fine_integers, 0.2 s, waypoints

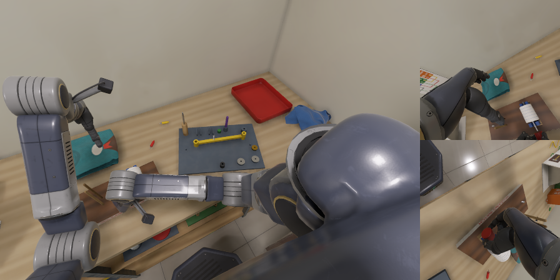R 440 23 78, 39 -48 -78, 5 86 -50, 13, tips 14 27 124, 15 67 125, 7 45 63, -10 43 56, -22 42 51. L 571 35 324, 0 0 -100, -100 0 0, 96, tips 15 12 123, 21 -106 124, 4 -106 125, -13 -107 122, -28 -104 102. Base. Camera 95 -42 739, 49 -34 -80, -57 -82 0
43974,2257,7778,-836,26412,-7304,1321,1408,2744,12418,1500,6663,12483,661,4467,6263,-982,4265,5557,-2201,4188,5054,57127,3471,32365,22211,-22209,-32,9600,1502,1199,12309,2111,-10565,12424,400,-10619,12530,-1256,-10691,12154,-2816,-10436,10223,0,0,0

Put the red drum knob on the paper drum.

44242,2150,7718,-831,26420,-7289,0,1527,4637,11834,1819,4863,11954,661,4418,6303,-1024,4211,5614,-2139,4105,5124,57119,3468,32369,22207,-22207,-36,9600,1501,1199,12308,2112,-10565,12424,400,-10619,12530,-1257,-10691,12154,-2816,-10436,10223,8,-9,-2
